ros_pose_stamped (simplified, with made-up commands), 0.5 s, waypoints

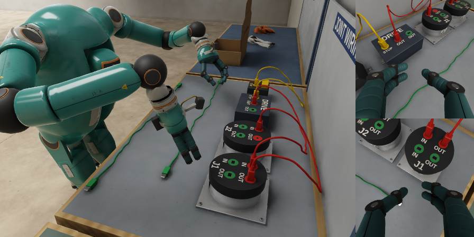R 565 -316 125, 32 18 -93, 55 -83 3, 28, tips 0 -23 145, 12 22 147, -12 22 146. L 539 175 125, 52 -46 -72, -69 -73 -3, 28, tips 0 23 145, 12 -22 147, -12 -22 146. Base. Camera 719 -854 539, -28 82 -49, 95 32 -1
right_pose: {position: {x: 0.5651, y: -0.3156, z: 0.1245}, orientation: {x: -0.939, y: -0.287, z: -0.185, w: 0.040}}
right_gripper: {position: 0.0276}
right_thumb: {thumb_x: 0.0000, thumb_y: -0.0229, thumb_z: 0.1454}
right_index: {index_x: 0.0115, index_y: 0.0220, index_z: 0.1466}
right_middle: {middle_x: -0.0115, middle_y: 0.0216, middle_z: 0.1463}
left_pose: {position: {x: 0.5386, y: 0.1748, z: 0.1249}, orientation: {x: 0.860, y: -0.349, z: 0.352, w: 0.125}}
left_gripper: {position: 0.0279}
left_thumb: {thumb_x: 0.0000, thumb_y: 0.0228, thumb_z: 0.1450}
left_index: {index_x: 0.0115, index_y: -0.0222, index_z: 0.1466}
left_middle: {middle_x: -0.0115, middle_y: -0.0222, middle_z: 0.1465}
base: {forward: 0.0000, left: 0.0000, turn_left: 0.000}

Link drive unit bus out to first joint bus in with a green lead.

right_pose: {position: {x: 0.5295, y: -0.3021, z: 0.1192}, orientation: {x: -0.875, y: -0.485, z: -0.005, w: -0.007}}
right_gripper: {position: 0.0279}
right_thumb: {thumb_x: 0.0000, thumb_y: -0.0226, thumb_z: 0.1452}
right_index: {index_x: 0.0115, index_y: 0.0222, index_z: 0.1465}
right_middle: {middle_x: -0.0115, middle_y: 0.0221, middle_z: 0.1467}
left_pose: {position: {x: 0.5219, y: 0.2945, z: 0.1181}, orientation: {x: 0.833, y: -0.539, z: 0.113, w: 0.064}}
left_gripper: {position: 0.0282}
left_thumb: {thumb_x: 0.0000, thumb_y: 0.0232, thumb_z: 0.1449}
left_index: {index_x: 0.0115, index_y: -0.0220, index_z: 0.1466}
left_middle: {middle_x: -0.0115, middle_y: -0.0227, middle_z: 0.1464}
